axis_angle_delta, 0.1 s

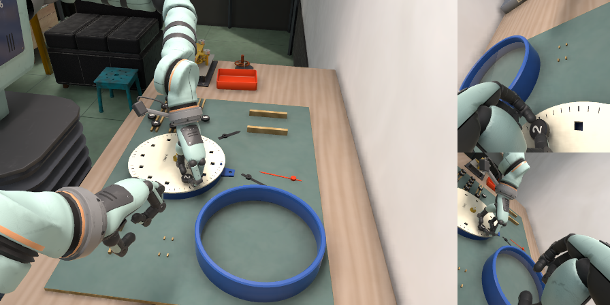R 490 -310 172, 15 27 -95, 45 84 31, 17, tips 14 18 90, 14 60 92, 5 37 62. L 487 -66 40, -13 0 -99, -65 75 8, 10, tips 15 -23 91, 15 -53 92, 5 -37 53. Base. Camera 622 -597 520, -8 79 -60, 99 12 3

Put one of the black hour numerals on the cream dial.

right position: 0.0 0.0 0.0; gripper: 1.7; thumb: -0.1 0.0 0.0; index: 0.0 0.1 0.0
left position: 0.0 0.0 -0.3; rotation: -0.28 -0.03 0.96 0.1; gripper: 0.0; thumb: 0.0 -1.0 -0.5; index: 0.2 1.1 -0.5; middle: 0.0 0.0 0.0
base: 0.0 0.0 0.0
